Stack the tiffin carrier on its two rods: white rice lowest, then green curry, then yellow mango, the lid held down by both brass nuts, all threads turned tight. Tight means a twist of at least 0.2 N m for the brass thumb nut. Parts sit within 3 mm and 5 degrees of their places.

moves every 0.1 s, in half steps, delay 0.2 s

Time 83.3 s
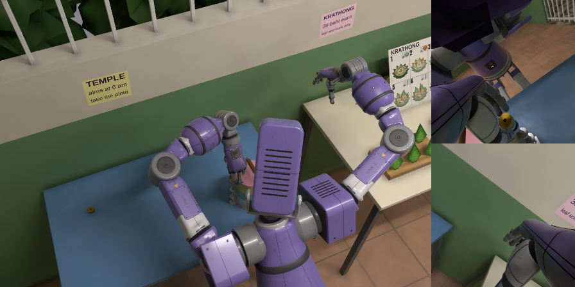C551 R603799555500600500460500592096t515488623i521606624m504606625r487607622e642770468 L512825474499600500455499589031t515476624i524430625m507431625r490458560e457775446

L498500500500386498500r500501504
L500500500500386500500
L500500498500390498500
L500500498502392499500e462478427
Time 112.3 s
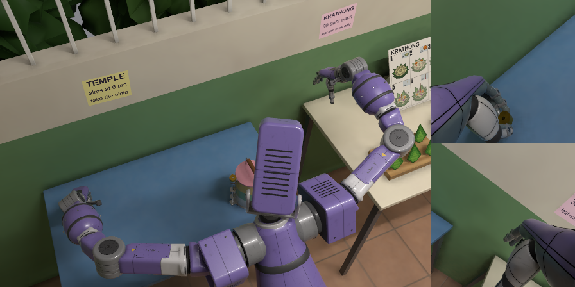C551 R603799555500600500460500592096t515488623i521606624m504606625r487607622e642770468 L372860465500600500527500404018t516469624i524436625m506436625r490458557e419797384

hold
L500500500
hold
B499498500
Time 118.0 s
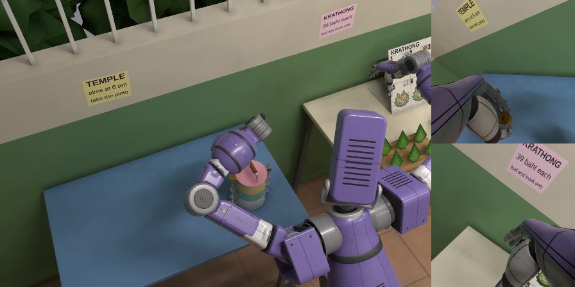C551 R659799563500600500460500591096t515488623i521606624m504606625r487607622e699770476 L509804484499600501597501475018t514469624i524436625m506435625r490457556e487770416

L608502514499462498500e593440568
L606510513498462500500e593456566
L603524515498462500500t504472488i497516494e591474567
L580550511500468498500e564502559
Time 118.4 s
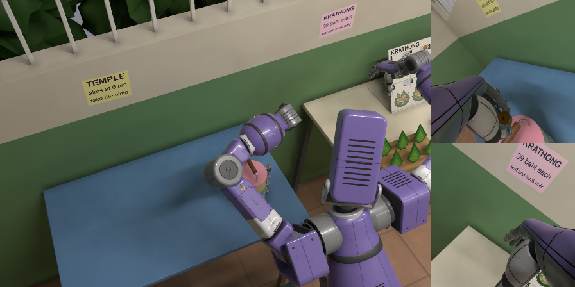C551 R659799563500600500460500591096t515488623i521606624m504606625r487607622e699770476 L532804487500600500600500503018t514469624i524436625m506435625r490457556e503757432

L556572507500474498500e541522551
L524566504500486498500e515526532
L510550500500494498500
L500526498500498500500
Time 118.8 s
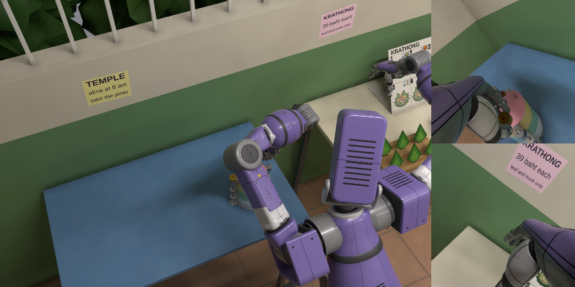C551 R659799563500600500460500591096t515488623i521606624m504606625r487607622e699770476 L547815489500600500597500525018t515469624i524436625m506436625r490457556e518755445

hold
hold
hold
L500508500
L500516500
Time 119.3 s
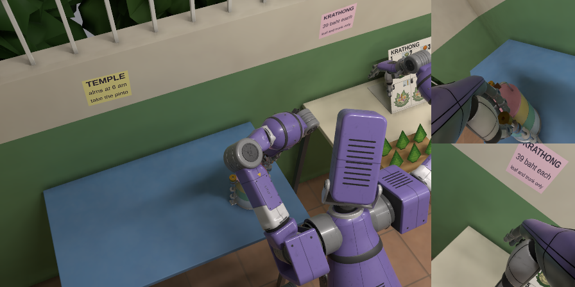C551 R659799563500600500460500591096t515488623i521606624m504606625r487607622e699770476 L547820489500600500597500526018t515469624i524436625m506436625r490457556e518758447

L498520500
L498516500
L498512500
L500508500
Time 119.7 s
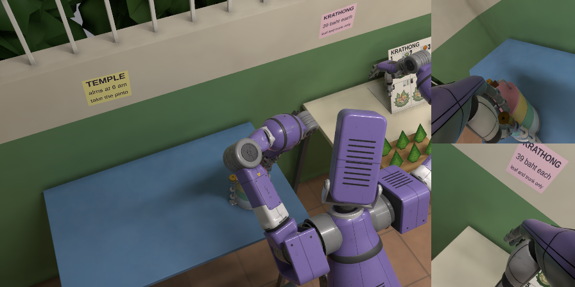C551 R659799563500600500460500591096t515488623i521606624m504606625r487607622e699770476 L547823489500600500597500526018t515469624i524436625m506436625r490457556e518759448

hold
L500502500t504471488i497517493m500515493
hold
hold
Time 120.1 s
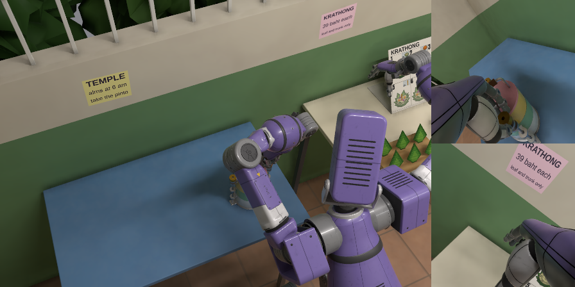C551 R659799563500600500460500591096t515488623i521606624m504606625r487607622e699770476 L547825489500600500597500526018t515469624i524436625m506436625r490457556e518760448

L500504500t503473490i497515495m500513495
L500506500t502478493i497513496m500510496
L500508500502500500500t502482494i497511497m500509497
L502506500502502500500t501485495i498510497m500507497
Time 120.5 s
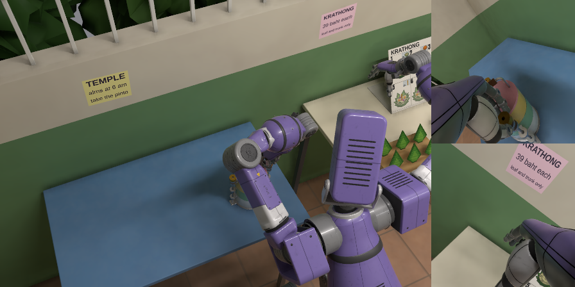C551 R659799563500600500460500591096t515488623i521606624m504606625r487607622e699770476 L547825489500600500597500526018t515469624i524436625m506436625r490457556e518760448

L502504500500520500500t501487496i499508497m501506497
L502504500500542500500t501488497
L500502500500568498500t501485496i499510497m500508497
L502502499500588498500t502480493i498512496m499510496e456496463
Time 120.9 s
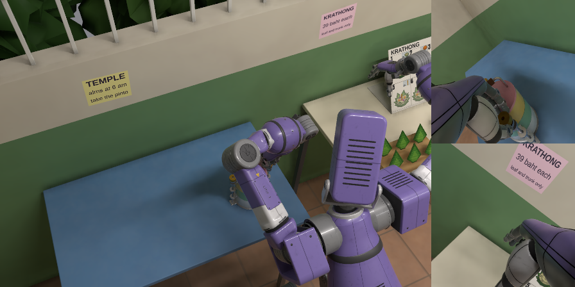C551 R659799563500600500460500591096t515488623i521606624m504606625r487607622e699770476 L547826489500600500599500517019t515469624i523435625m507435624r490457556e517761448

L502502499500602500500t502478492i498513496m499511496
L502502499500612500500
L500502498500616500500t502478492e410554439
L500502498500616500500e401580433
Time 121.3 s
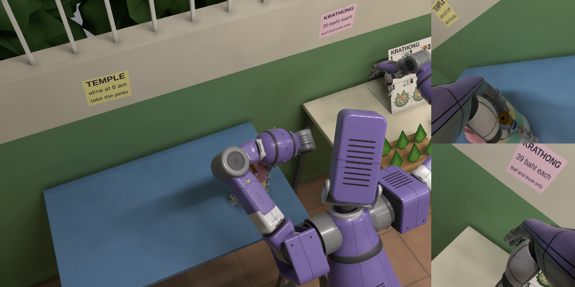C551 R659799563500600500460500591096t515488623i521606624m504606625r487607622e699770476 L547826488500600500589500455019t515469624i523436625m506435624r490457556e508760441

L499502498500616500500
L499502498500614500500
L499502498500610500500e445550421
L498502500500608498500t501479493
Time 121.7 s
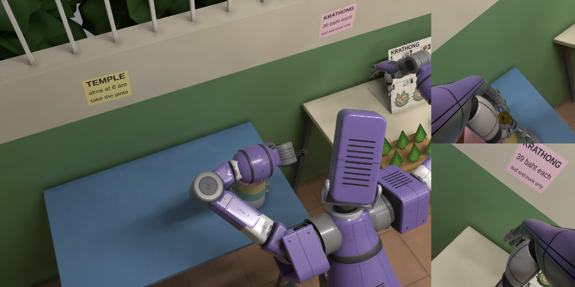C551 R659799563500600500460500591096t515488623i521606624m504606625r487607622e699770476 L547826488500600500538499407019t515469624i523436625m506436624r490457556e490773427

L498502500500602498500
L498502500500602498500
L498502500500602498500t500480493i498513496m500510496
L498502501500608498500t500481493i498512496e503548538
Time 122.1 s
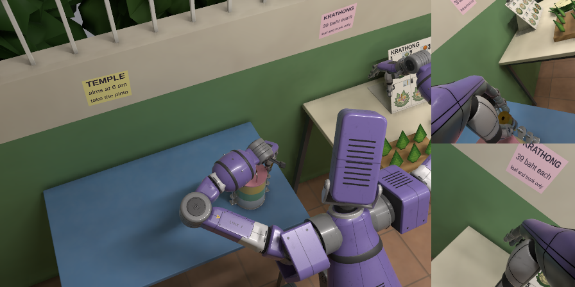C551 R659799563500600500460500591096t515488623i521606624m504606625r487607622e699770476 L546826488500600500455500411019t516469624i523436625m506436624r490457556e482783415

L498502501500608500500t500482494m501509497
L498502501500610500500
L500502502500614500500t500481493
L500502502498614500500e550512590
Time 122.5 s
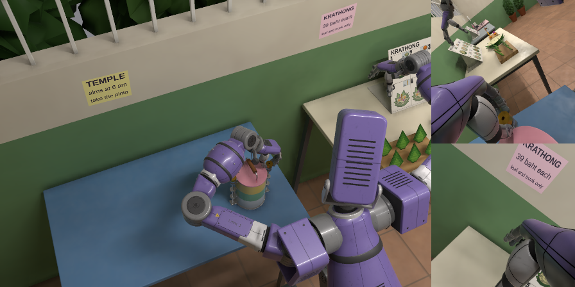C551 R659799563500600500460500591096t515488623i521606624m504606625r487607622e699770476 L546826488500600500406500467019t515469624i523435625m506435625r490457556e482792421

L500502502498614500500e560492591
L500502502500618502500
L500502502500616502500e570484577
L501502502500616502500t500480493m499510496e571458564
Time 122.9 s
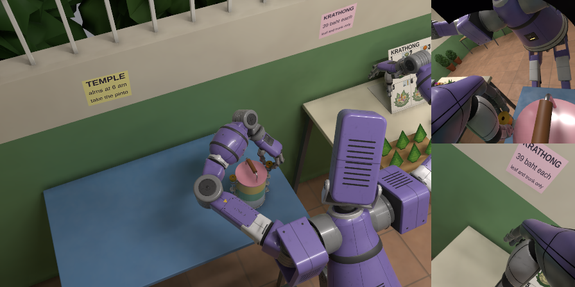C551 R659799563500600500460500591096t515488623i521606624m504606625r487607622e699770476 L546826488501600500411501545019t515469624i523435625m507435625r490457556e492794438

L501502502500608502500e567430545
L501502502500592502500e561416529
L501500502500568502500t501478492i498513496m500510496e548430516
L500500502500534502500
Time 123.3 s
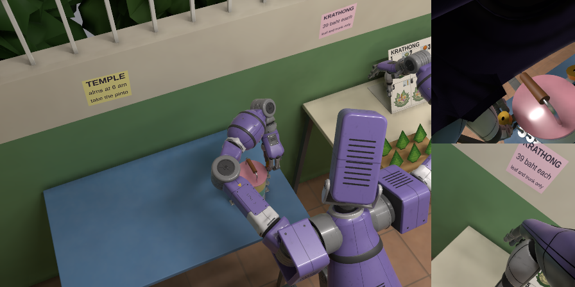C551 R659799563500600500460500591096t515488623i521606624m504606625r487607622e699770476 L546826489501600500461500592019t515469624i523436625m506436624r490457556e505787451

hold
L500502502502502500500
hold
hold
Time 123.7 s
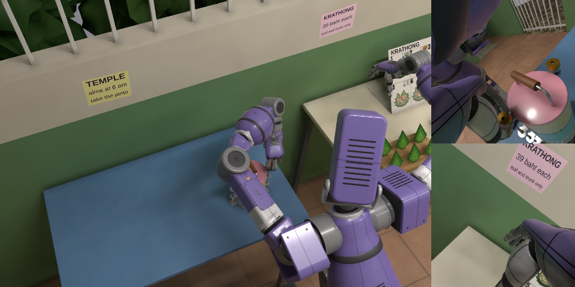C551 R659799563500600500460500591096t515488623i521606624m504606625r487607622e699770476 L546826489500600499491501600019t515469624i523435625m506435625r490457556e511778453

L500502502500496500500t500488497i499508498m500506498
L500502502500492500500t500499500i500501500m500501500
L500500502500488500500t500501500i500499500m500499500
L500500502500484500500t500501500i500498500m500499500
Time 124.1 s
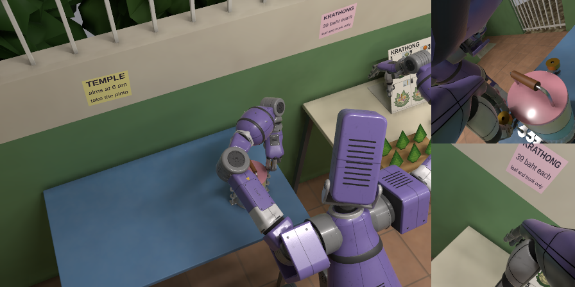C551 R659799563500600500460500591096t515488623i521606624m504606625r487607622e699770476 L546826489500600500490500600020t515469624i523435625m506435625r490457556e511778453

L500500500500470500500t500502500i499498500m500498500e490494491
L500498500500454500500t500502500i499498500m500498500
L500496500502434500500t500503500i500498500m500497500
L500498500500416500500e455496458
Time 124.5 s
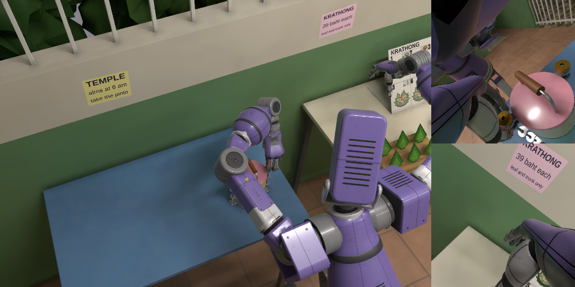C551 R659799563500600500460500591096t515488623i521606624m504606625r487607622e699770476 L546826489500600500474500596025t515472624i523432625m506432625r490457556e509778452

L500498500500400500500t500502500m500500499r500500501
L500498498500392500500t500502500m500501500r500501505
L499498498500388498500t500502500m500500501r500503506
L499500498500388498500m500499501r500502507e434512414
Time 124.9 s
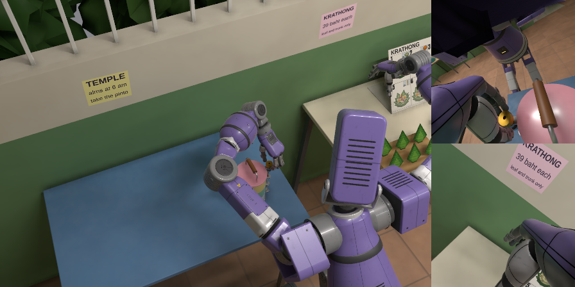C551 R659799563500600500460500591096t515488623i521606624m504606625r487607622e699770476 L547826489499600500422499563029t515474624i523430625m506431625r490457556e501777444

L500498500500386498500t500502500m500499500r500501505
L500498500500386498500i501500500r500500504
L500498498500388498500e468484418
L500500498502392499500
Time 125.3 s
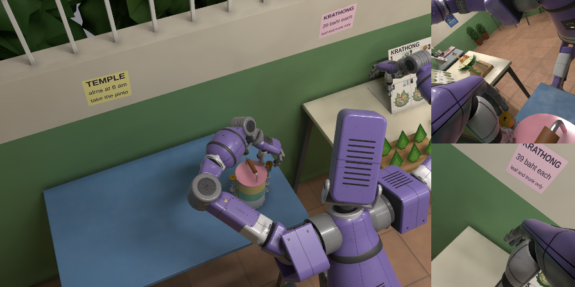C551 R659799563500600500460500591096t515488623i521606624m504606625r487607622e699770476 L546826489499600499401499488031t514476624i523430625m506430625r490460564e488778427

L502498499502402500500
L502498499502412500500e506460466
L502498499500414500500e505478487
L500500500500414500500e502500509
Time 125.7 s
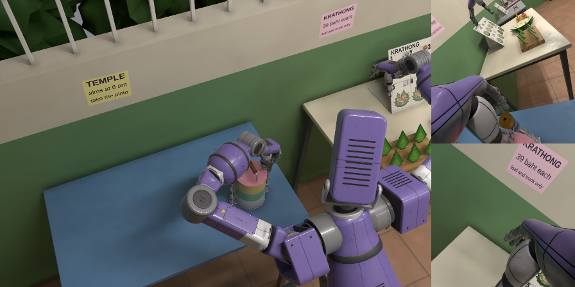C551 R659799563500600500460500591096t515488623i521606624m504606625r487607622e699770476 L547825489500600499435499424032t514477624i524430625m506430625r490460566e485772413

L500498502502410500500e507510532
L500500500502402500500e511520556
L502500500500396500500e526518580
L502500500500390500500
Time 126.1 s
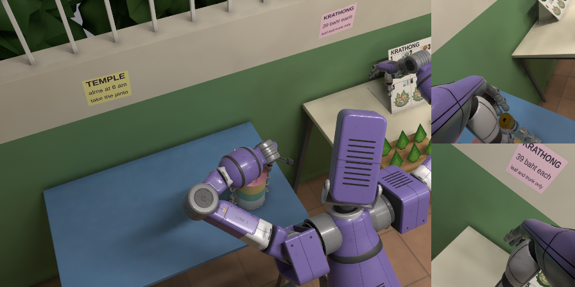C551 R659799563500600500460500591096t515488623i521606624m504606625r487607622e699770476 L546825489500600500492500400032t514477624i524430625m506430625r490460566e486770414

L502500500500386500500
L502498500500384502500
L500500500498388501500e585462576
L500502498498388501500
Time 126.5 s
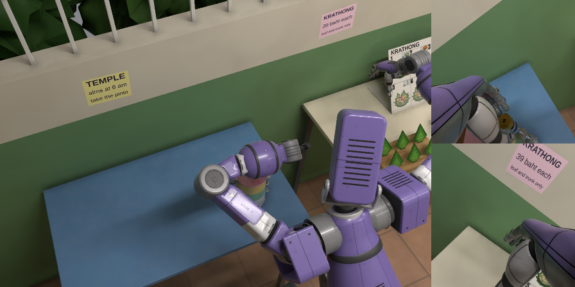C551 R659799563500600500460500591096t515488623i521606624m504606625r487607622e699770476 L547825489501600501565500424032t514477624i524430625m506430625r490460566e494770431

L500502498498390501500e575478555
L500504498498398501500e569474539
L500502498498414501500e563464521
L500502498498446501500e543472510
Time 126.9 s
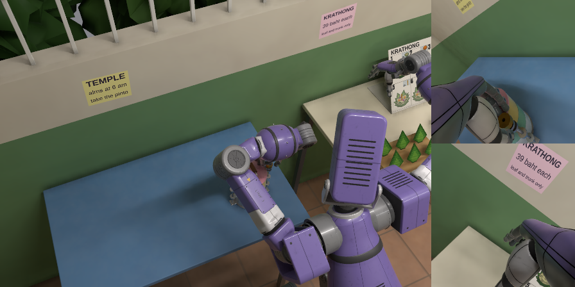C551 R659799563500600500460500591096t515488623i521606624m504606625r487607622e699770476 L547826489501600501600499493032t514477624i524430625m506430625r490460566e509764445

L502500500500478500500
L500500500
L500500500500500500500
Li500501500m500501500
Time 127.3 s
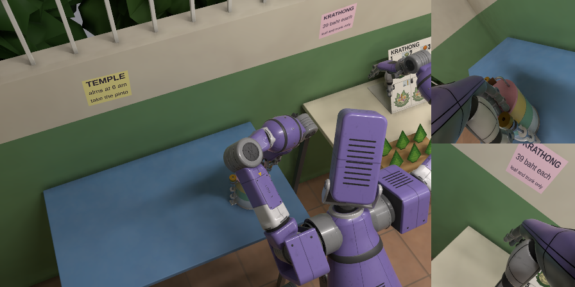C551 R659799563500600500460500591096t515488623i521606624m504606625r487607622e699770476 L547826488500600500597500526032t514477624i524430625m506430625r490460566e518759448

L500500500500502500500t501496500i500505500m500505500
L500500500500506500500
L500500500500512500500t500496500i500505500m500505500
L500500500500516500500t500497500m500504500
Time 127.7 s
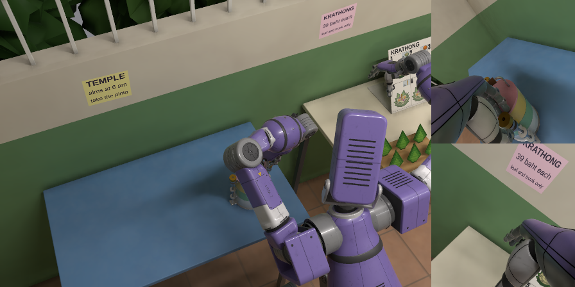C551 R659799563500600500460500591096t515488623i521606624m504606625r487607622e699770476 L547826488500600500597500525027t515475624i524433625m506433625r490460566e518759448

L500500500500526500500t500497501i500501500m500501500
L500500500500540500500t500499500i499502499m500501499
L500500500500562500500t501486496i498509498m500507497r500500498
L500500500500580500500t502475490i498514495m499513494r500500497e459496463
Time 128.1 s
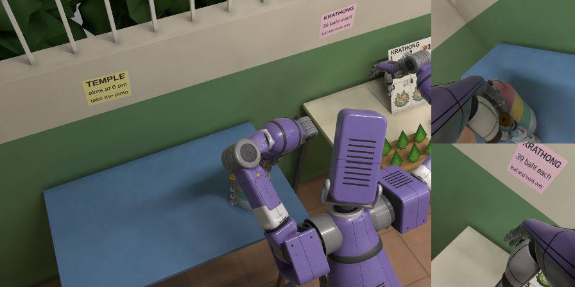C551 R659799563500600500460500591096t515488623i521606624m504606625r487607622e699770476 L547826488500600500599500510023t515472625i524435626m506435626r490460566e517758447

L500500500500596500500t502475491m499513495
L500500500500606500500t502477492i498513496r500500497e417542451
L500498500500608498500t501478492m500511496r500500497e402572447
L500498500500610498500t501480493i498511497
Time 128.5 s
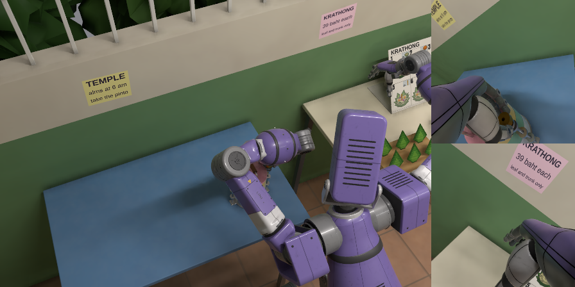C551 R659799563500600500460500591096t515488623i521606624m504606625r487607622e699770476 L547826488500600500588500452018t516470624i524437625m505437625r490460563e509758440

L500500500500612500500t501482494i499510497m500509497r500500497
L500500500500614500500t500484495i499508497m500507497e432554416
L500500500500606500500t500487496i499507498m500506498r500499497
L500500500500604498500t500488497i499506498
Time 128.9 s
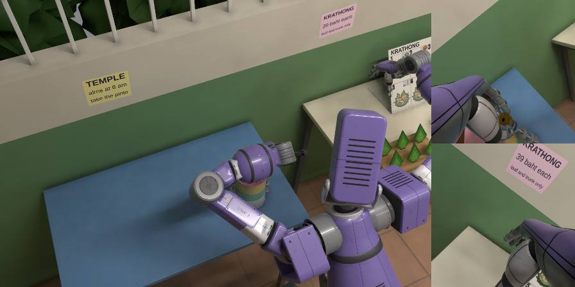C551 R659799563500600500460500591096t515488623i521606624m504606625r487607622e699770476 L547826488500600500527500404018t515471624i524438625m506437625r490460559e490772427

L500500502500604498500t500489497m501505498
L500500502500600498500t500489497i499505498r500499499e487534487
L500500502500600500500i499505499m500504499e493544511
L500500502500604500500r500499499
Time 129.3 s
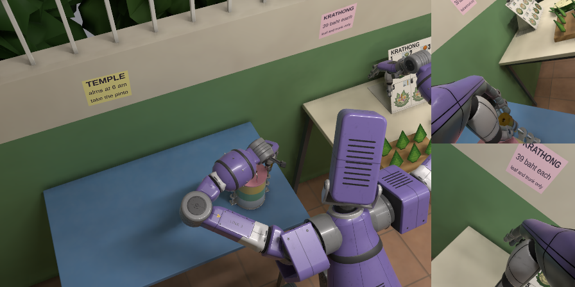C551 R659799563500600500460500591096t515488623i521606624m504606625r487607622e699770476 L547826488500600500454500411019t515472624i524438625m506437625r490459557e482782415

L500500502498610500500t499487496m500505498r500499499
L500500502498614500500t499488497i499507498
L502500500498612500500t498489497
L502500500498612500500e550510590
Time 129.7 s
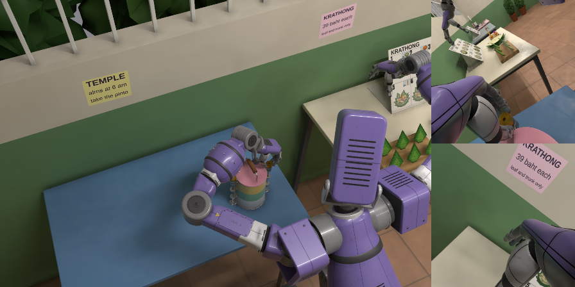C551 R659799563500600500460500591096t515488623i521606624m504606625r487607622e699770476 L546826489500600500406500466019t516471624i524437626m506437625r490457556e483790421

L502500500498612501500e557494586
L502498500500614502500t498490497i498506498e566484584
L502498500500612502500
Re500494498 L502500500500612502500e570466566
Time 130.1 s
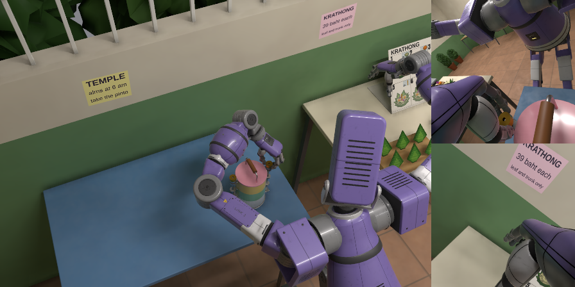C551 R659799563500600500460500591096t515488623i521606624m504606625r487607622e699771476 L547826489501600501410500544019t516471624i525437626m507437625r490457556e491793438

Re499502498 L502500500499608504500t499488497i499507498e566440549
L502498500499594504500t499486496i499508498m499506498e560420531
L500498500499572504500t499484495i499509497m499507497e553426521
L500498500497540503500t499485496
